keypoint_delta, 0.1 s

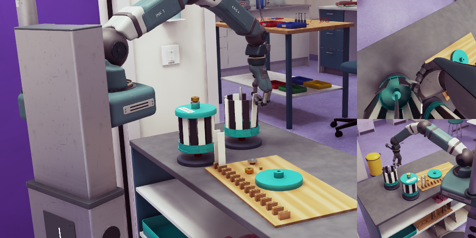R 246 446 1916, -36 80 48, 48 60 -64, 0, tips 17 47 120, 22 56 99, 5 59 104. Base. Camera 628, -2 25 97, 100 6 0

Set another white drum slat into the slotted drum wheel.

R498507500500500502500500502t501506498i500499500m500499500
